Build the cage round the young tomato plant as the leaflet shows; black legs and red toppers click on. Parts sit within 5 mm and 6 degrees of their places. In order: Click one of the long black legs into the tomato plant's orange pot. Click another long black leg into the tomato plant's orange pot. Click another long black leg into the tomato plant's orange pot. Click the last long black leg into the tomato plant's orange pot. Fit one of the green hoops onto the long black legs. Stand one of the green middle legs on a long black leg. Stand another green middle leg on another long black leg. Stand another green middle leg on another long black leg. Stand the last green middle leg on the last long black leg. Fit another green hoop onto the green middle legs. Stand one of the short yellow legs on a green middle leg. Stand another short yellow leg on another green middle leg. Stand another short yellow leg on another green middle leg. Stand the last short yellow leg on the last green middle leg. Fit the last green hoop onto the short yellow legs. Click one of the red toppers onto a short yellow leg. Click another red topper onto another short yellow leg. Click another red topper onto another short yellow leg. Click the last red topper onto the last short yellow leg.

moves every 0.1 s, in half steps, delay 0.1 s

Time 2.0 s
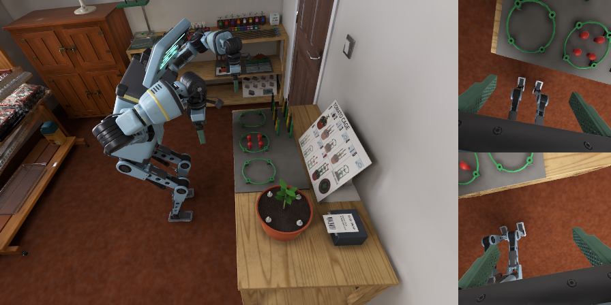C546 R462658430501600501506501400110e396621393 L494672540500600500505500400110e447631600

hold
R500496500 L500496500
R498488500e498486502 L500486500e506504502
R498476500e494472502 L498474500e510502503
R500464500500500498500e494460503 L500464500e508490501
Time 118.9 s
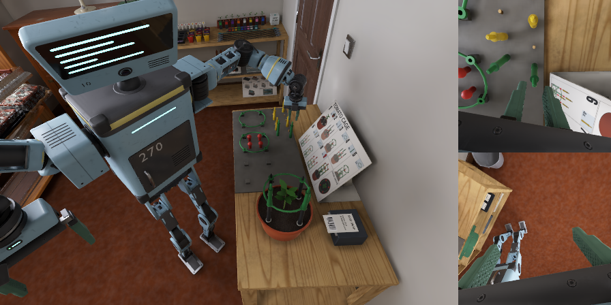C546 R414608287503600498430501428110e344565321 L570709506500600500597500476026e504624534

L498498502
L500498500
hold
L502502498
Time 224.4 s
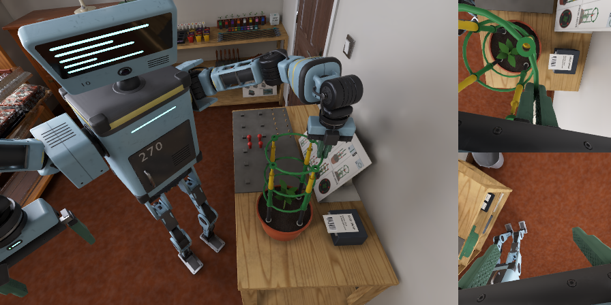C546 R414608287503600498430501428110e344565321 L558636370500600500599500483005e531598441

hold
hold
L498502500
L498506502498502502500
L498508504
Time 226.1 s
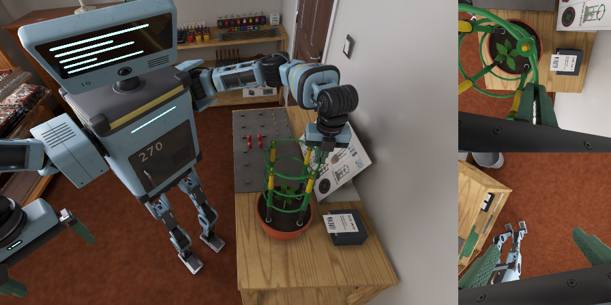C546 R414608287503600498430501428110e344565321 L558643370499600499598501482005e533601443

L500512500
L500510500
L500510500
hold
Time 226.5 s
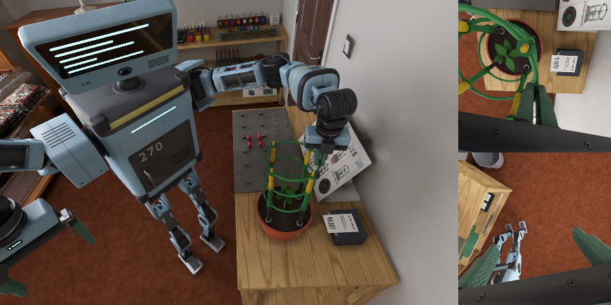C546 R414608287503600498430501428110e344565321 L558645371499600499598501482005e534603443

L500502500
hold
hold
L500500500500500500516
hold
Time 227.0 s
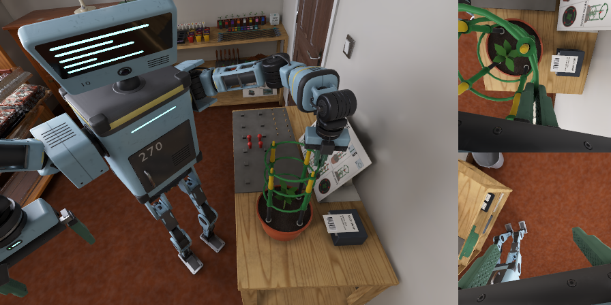C546 R414608287503600498430501428110e344565321 L558646371499600499598501482005e534603444

hold
hold
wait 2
L500492500
L500474500
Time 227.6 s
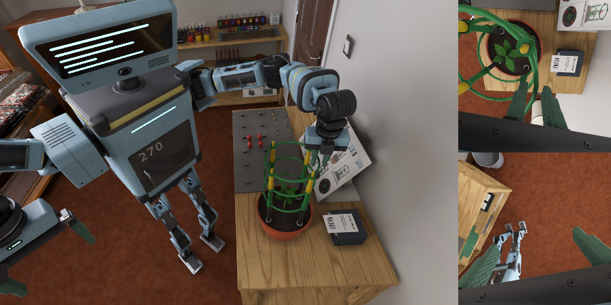C546 R414608287503600498430501428110e344565321 L558645371499600499598501482021e534603444

L500456506
L502444528
L506444555
L507462583
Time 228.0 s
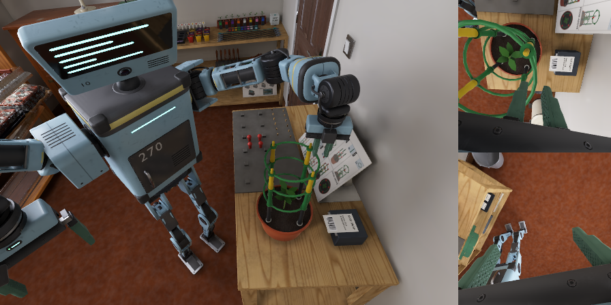C546 R414608287503600498430501428110e344565321 L558635375499600499598500482021e533599445

L508486601500500500520
L507502607e509506605
L505508607500502500500e504510605
L500518604e498520600
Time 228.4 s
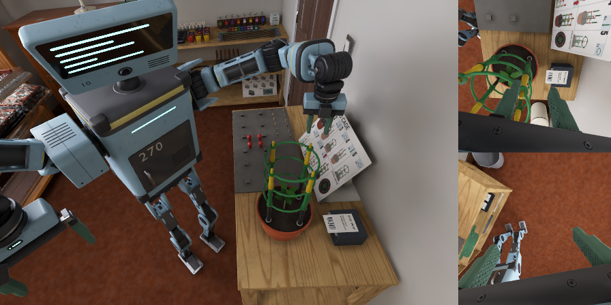C546 R414608287503600498430501428110e344565321 L560633396500600499598500482041e536599464

L494526602
L490534600
L488544597502502502500
L485548591
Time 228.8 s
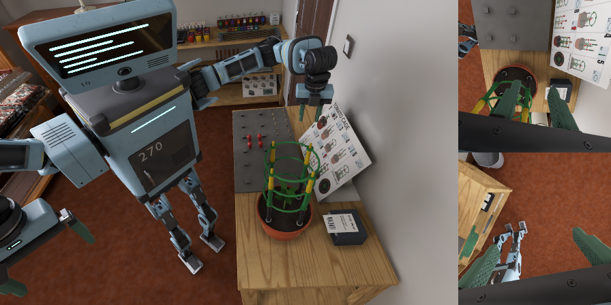C546 R414608287503600498430501428110e344565321 L559639418500600499598500481041e534605487

L479554587
L475560584500502500500
L473562580
L472568576
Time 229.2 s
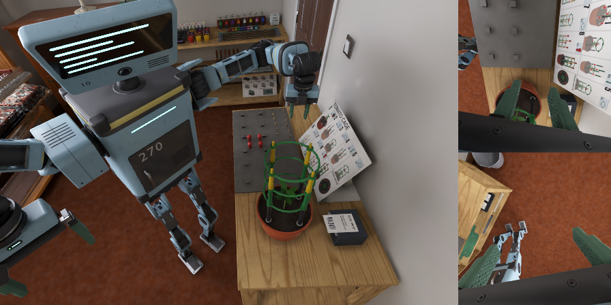C546 R414608287503600498430501428110e344565321 L555651438500600499598500479041e528614506

L468572572502502500500
L466574569
L466572567
L466574567e439534557
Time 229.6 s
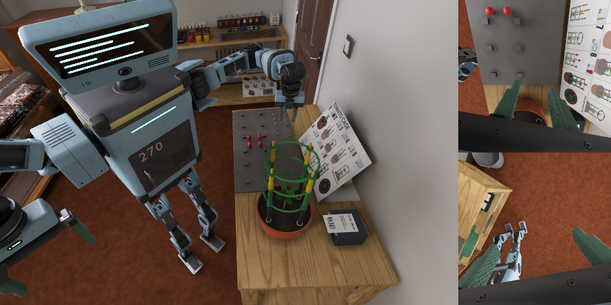C546 R414608287503600498430501428110e344565321 L548667453500600500598500479041e518623522

L466574567500502502500e433536555
L468574568e430534550
L468574568500502500500
L466574567
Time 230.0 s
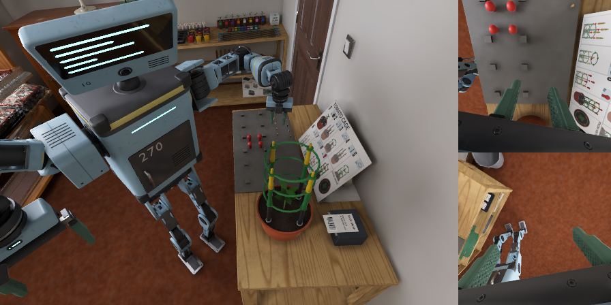C546 R414608287503600498430501428110e344565321 L541683469500600499597500478041e503630534

L466574567
L466574567e427514530
L466574567500502500500
L466574567
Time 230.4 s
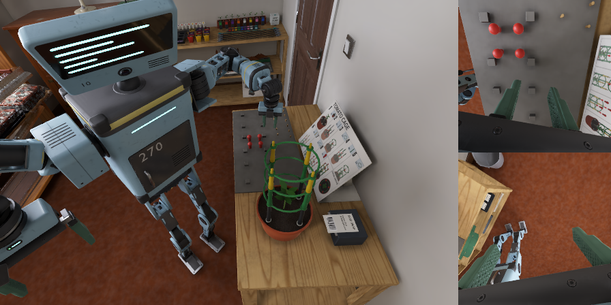C546 R414608287503600498430501428110e344565321 L534700483500600499597500477041e488633542

L468574568e440504517
L469572564e449506512
L473568556e459506509
L478562544e474506504
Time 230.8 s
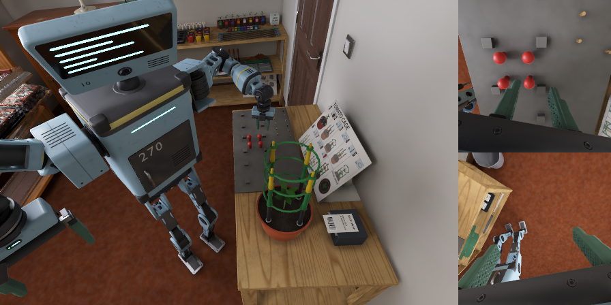C546 R414608287503600498430501428110e344565321 L528716498500600499597500476041e475634546

L483552531500502498500e486506501
L490542519e496506500
L497528510e502508498
L498514502
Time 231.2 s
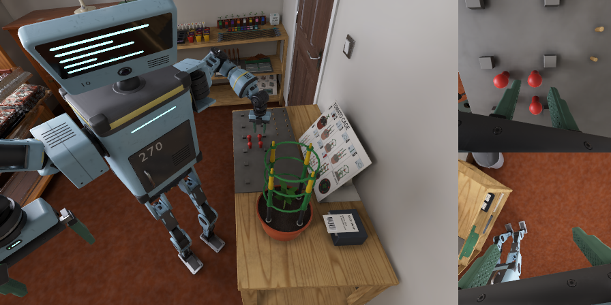C546 R414608287503600498430501428110e344565321 L525727504500600499597500475041e471636547

L500504500
hold
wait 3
L500496500
L498494502
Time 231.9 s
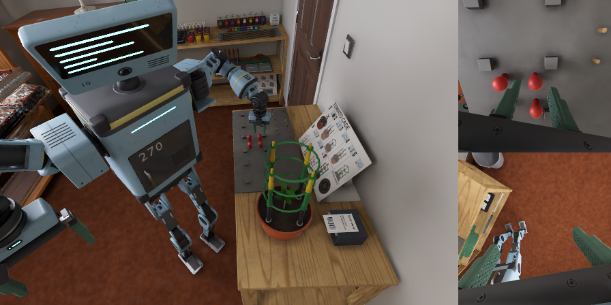C546 R414608287503600498430501428110e344565321 L525728504500600500597500475041e471636547

L496494502
hold
hold
hold
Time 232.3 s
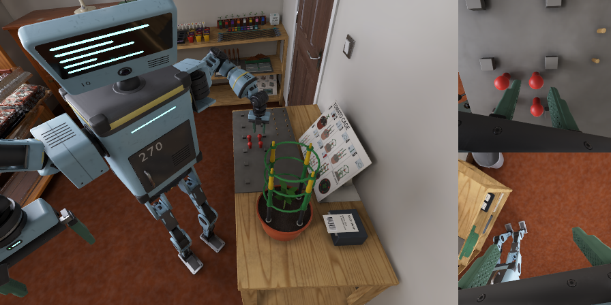C546 R414608287503600498430501428110e344565321 L524727504500600499597499475041e470636547

L502516500
L504532498
L504542498e521516494
L502544498e519520493
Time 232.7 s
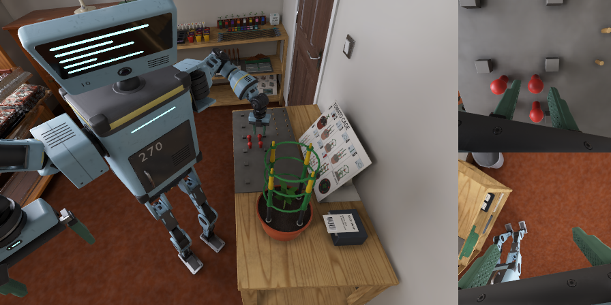C546 R414608287503600498430501428110e344565321 L525731504500600500597500475041e472636546

L500538500e517516493
L500528500e512510495
L500516500e508508497
L500508500e504504498
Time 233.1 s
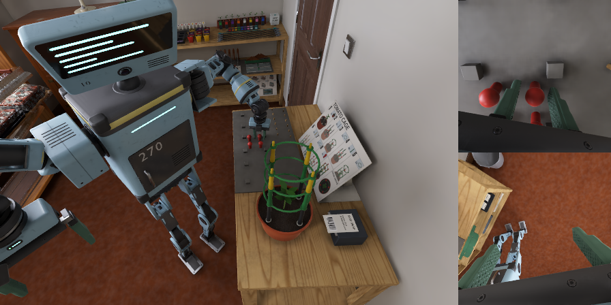C546 R414608287503600498430501428110e344565321 L525739504500600500597500475041e476640545

L500504500e502502498
Le502502498
hold
L500498498500500500480
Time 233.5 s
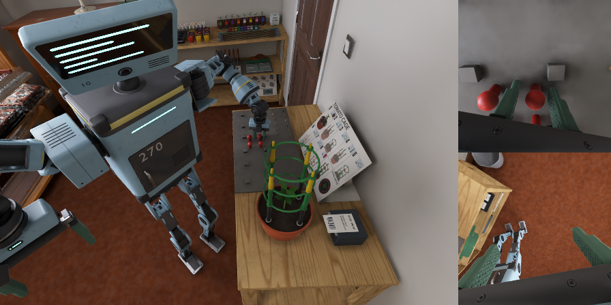C546 R414608287503600498430501428110e344565321 L525740504500600500597500475041e476640545

hold
L500500500
hold
L500496500
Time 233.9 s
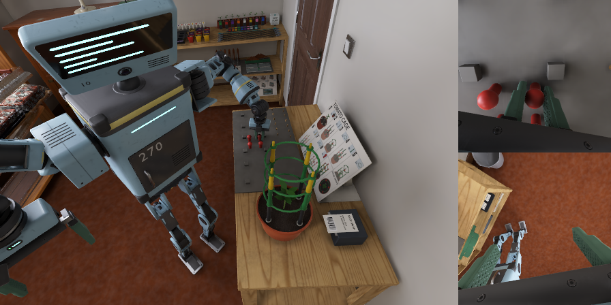C546 R414608287503600498430501428110e344565321 L525740504500600500597500475025e476640545

L500478500
L500456498e483486507
L501434490e479482508
L504416478e483478507
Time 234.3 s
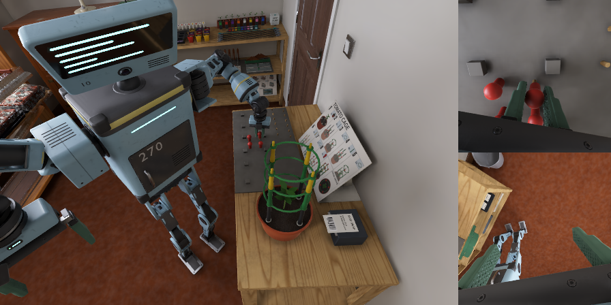C546 R414607287503600498430501428110e344565321 L525730503500600500597499475025e473637546

L509408461e498482502
L510410447e514488499
L513416435e533494495
L514422429e547496490
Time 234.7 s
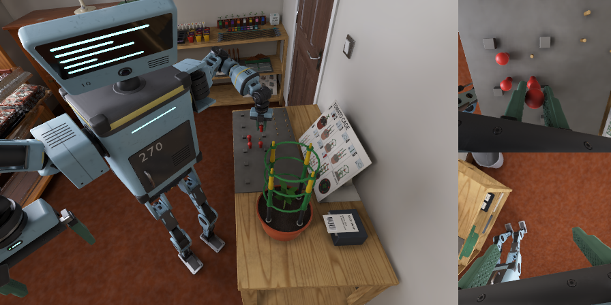C546 R414608287503600498430501428110e344565321 L527713494500600500597499475025e473634546

L514426425e560496483
L516428421e566496479
L514428421e574494474
L514428423e577490468
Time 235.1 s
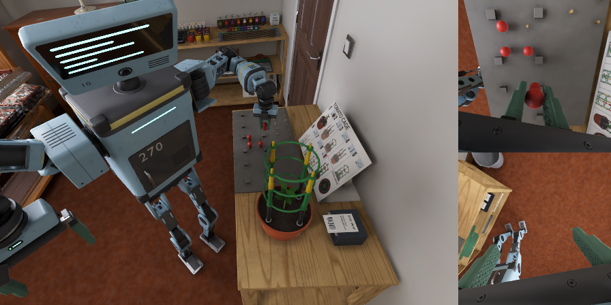C546 R414608287503600498430501428110e344565321 L530695475500600500597500475025e489633541

L514428423e581486462
L514430423e582480455
L516428421e580474448
L516428423
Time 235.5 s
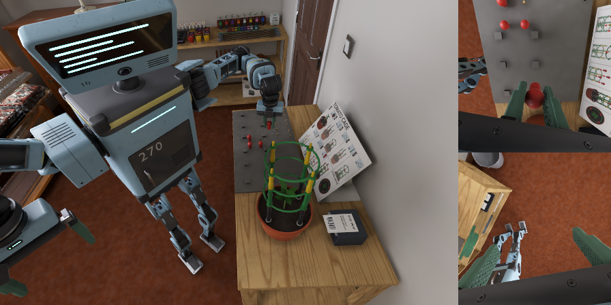C546 R414608287503600498430501428110e344565321 L533679458500600500597500475025e507629532

L514428423
L514426423
L514430423
L514430423
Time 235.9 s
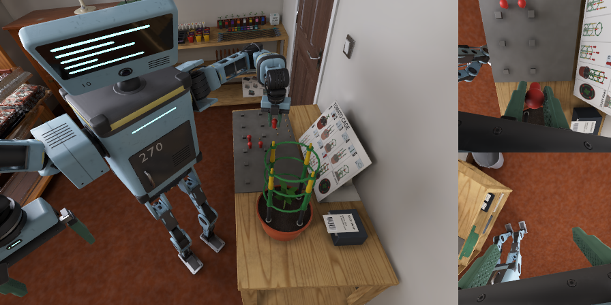C546 R414607287503600498430501428110e344565321 L535665444500600500597500475025e518623521

L516428421e548448424
L516428421
L514430421
L514436421
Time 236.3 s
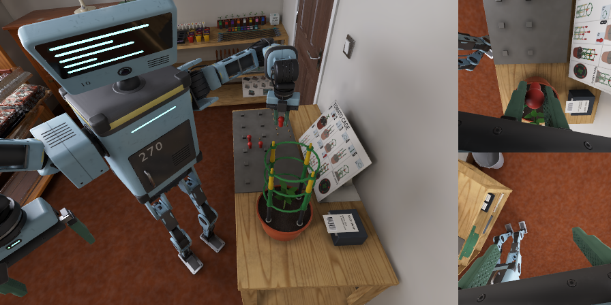C546 R414607287503600498431501428110e344564321 L538649426500600500597500475025e529612504

L517436417500500500500
L517438413e517450411
L517444411
L517450409
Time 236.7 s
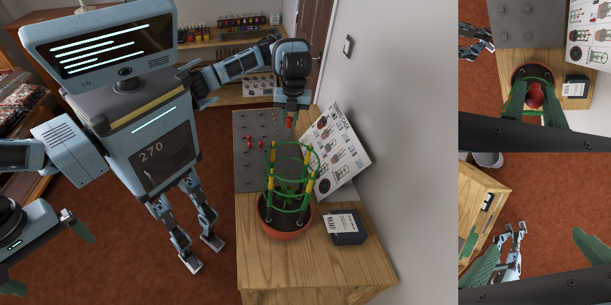C546 R414608287503600498430501428110e344565321 L541635408499600500597501475025e534602485

L518456405
L518466401
L518478397
L520488397
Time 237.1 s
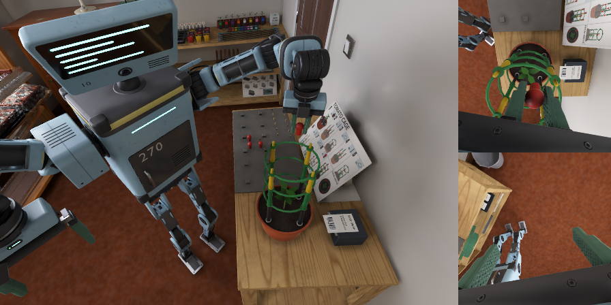C546 R414608287503600498430501428110e344565321 L544626387499600500597501475025e534594463

L520498399
L520506405
L517512419
L513518437
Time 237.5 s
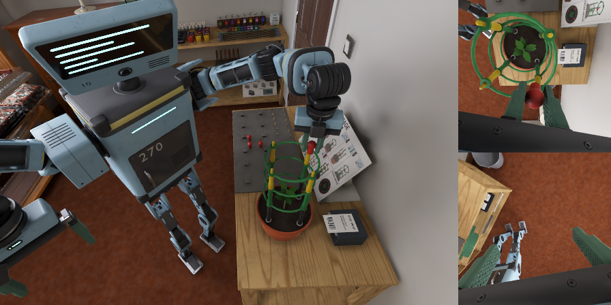C546 R414608287503600498430501428110e344565321 L548626365499600500597501475025e529593439

L509524461
L506526480
L505516492
hold
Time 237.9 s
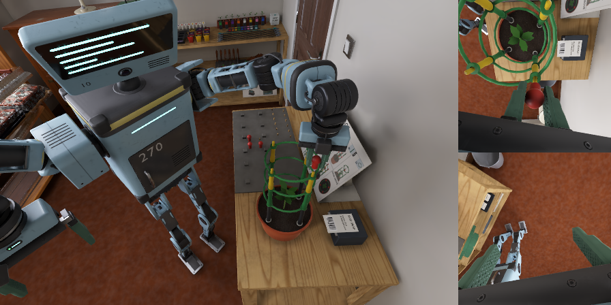C546 R414608287503600498430501428110e344565321 L549631357499600500597500475025e525595428

hold
hold
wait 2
L502504500
L502506498
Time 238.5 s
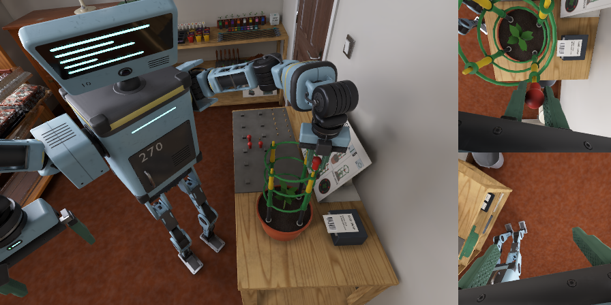C546 R414608287503600498430501428110e344565321 L549631357500600500597500475025e525596428

L502506496
hold
hold
hold
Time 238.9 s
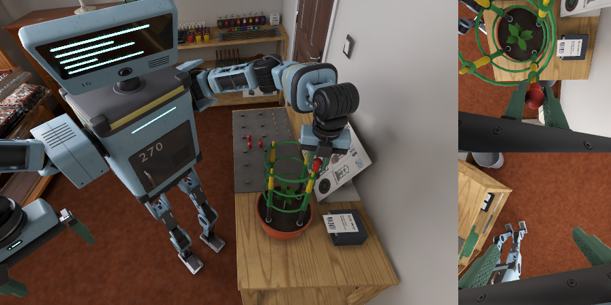C546 R414608287503600498430501428110e344565321 L550632357500600500597500475025e525596428

L500502502
L498506502502500502500
L498508502
L498508502502500502500
L498508502
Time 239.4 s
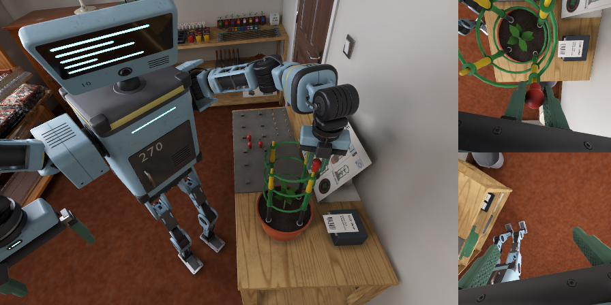C546 R414608287503600498430501428110e344565321 L549633357499600501597502475025e526597428

L498510502
L500510502
L500510500
L500510500500500500490
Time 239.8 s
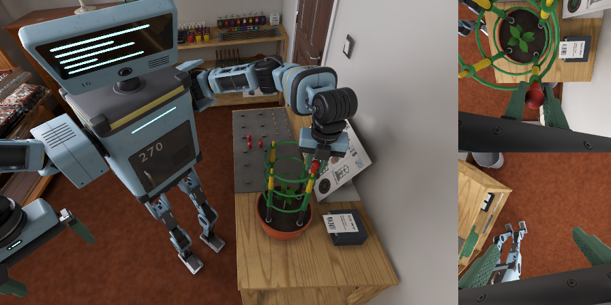C546 R414608287503600498430501428110e344565321 L549635357498600501597502475025e526598428

L500510500
L500508500
L500508500e500498502
L500508500e500498502
